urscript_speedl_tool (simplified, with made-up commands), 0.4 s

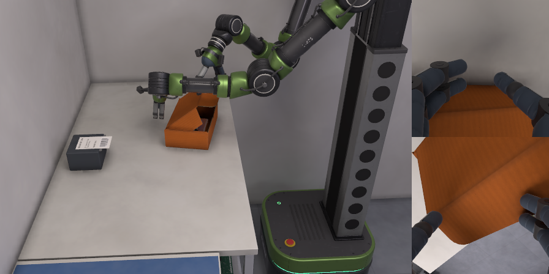R -1 691 1402, -13 98 -15, 64 20 74, 85, tips 0 -52 145, 12 51 147, -12 51 146. L -191 802 1447, -13 93 36, 4 -35 93, 29, tips 0 24 145, 12 -23 147, -12 -22 147. Base. Camera 892, -1 54 84, 100 2 0

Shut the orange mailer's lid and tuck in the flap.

right: speedl(in_tool([0.011, 0.014, 0.064, 0.15, -0.01, -0.03]), a=5)
right: rq_move(81)
right: set_thumb([0.000, 0.000, 0.000])
right: set_index([0.000, 0.000, 0.000])
right: set_middle([0.000, 0.000, 0.000])
left: speedl(in_tool([-0.049, 0.047, 0.026, -0.19, 0.02, -0.02]), a=5)
left: rq_move(195)
left: set_thumb([0.000, 0.000, 0.000])
left: set_index([0.000, 0.000, 0.000])
left: set_middle([0.000, 0.000, 0.000])
set_base([0.000, 0.000, 0.000])
